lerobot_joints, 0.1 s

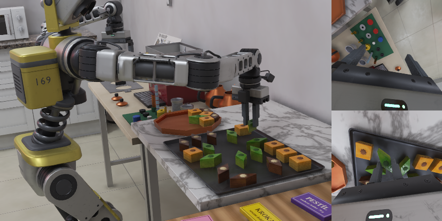R joints 81 50 -85 80 -95 87 14, 516 -313 66, 1 0 -100, 26 -97 0, 25. L joints 112 74 -92 122 -74 103 -94, 340 301 221, 0 0 -100, -59 81 0, 110. Torso joints 368. Base. Camera -363 -1350 528, 46 84 -29, 86 -50 -7
{"right_j1.pos": 81.0, "right_j2.pos": 50.0, "right_j3.pos": -85.0, "right_j4.pos": 79.6, "right_j5.pos": -95.5, "right_j6.pos": 86.6, "right_j7.pos": 14.5, "right_grip.pos": 23, "left_j1.pos": 111.9, "left_j2.pos": 73.9, "left_j3.pos": -91.7, "left_j4.pos": 122.1, "left_j5.pos": -74.3, "left_j6.pos": 102.8, "left_j7.pos": -93.8, "left_grip.pos": 100, "t1.pos": 368.2, "forward.pos": 0.0, "left.pos": 0.0, "turn_left.pos": 0.0}

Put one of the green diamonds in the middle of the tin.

{"right_j1.pos": 82.5, "right_j2.pos": 47.0, "right_j3.pos": -84.6, "right_j4.pos": 83.5, "right_j5.pos": -95.0, "right_j6.pos": 89.4, "right_j7.pos": 19.0, "right_grip.pos": 21, "left_j1.pos": 111.9, "left_j2.pos": 73.9, "left_j3.pos": -91.7, "left_j4.pos": 122.1, "left_j5.pos": -74.3, "left_j6.pos": 102.8, "left_j7.pos": -93.8, "left_grip.pos": 100, "t1.pos": 368.2, "forward.pos": 0.0, "left.pos": 0.0, "turn_left.pos": 0.0}
